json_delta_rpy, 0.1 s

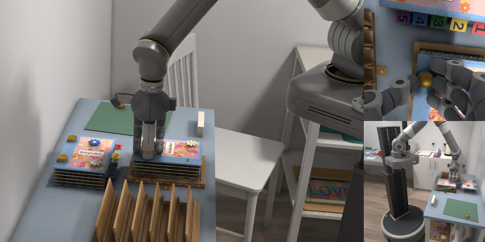R 421 380 94, 0 0 -100, 62 -78 0, 19, tips 0 -21 176, 30 17 177, 0 22 179, -30 15 177. Base. Camera -428 1441 866, 51 -73 -45, -79 -60 7

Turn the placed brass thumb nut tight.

{"arm": {"position": {"x": -0.4, "y": 0.2, "z": 0.1}, "rotation": {"roll": 0.2, "pitch": 0.3, "yaw": -12.3}, "grip": 0.03}}
